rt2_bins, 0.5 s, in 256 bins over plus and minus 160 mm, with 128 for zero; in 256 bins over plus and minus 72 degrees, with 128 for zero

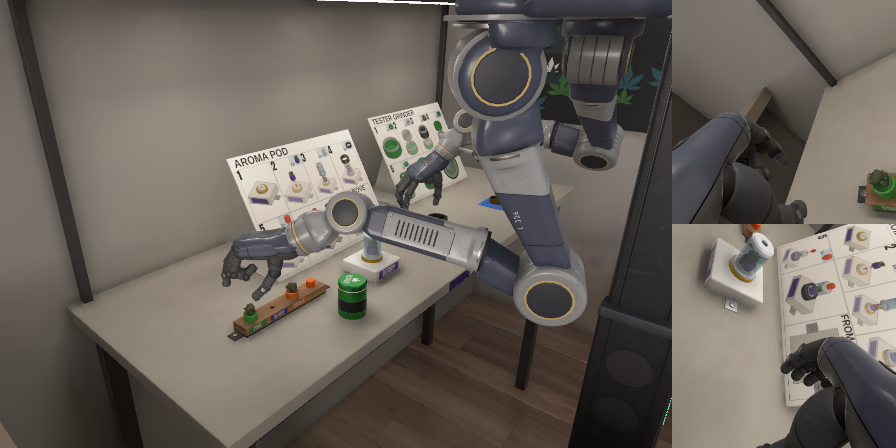R 462 -264 98, 15 -7 -99, 46 89 1, 78, tips 15 0 125, 21 93 126, 4 93 125, -12 94 122, -28 95 107. L 421 361 131, 29 28 -91, -78 -49 -40, 25, tips 15 -19 124, 15 -75 126, 6 -44 74, -10 -40 66, -21 -39 60. Base. Camera -186 794 550, 62 -69 -39, -75 -67 -1

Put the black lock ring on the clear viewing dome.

0 138 45 109 135 140 127 48 128 128 128 128 128 128 128 128 128 128 128 128 128 128 128 128 128 128 128 128 128 189 128 128 128 128 128 128 128 128 128 128 128 128 128 128 128 128 128 128
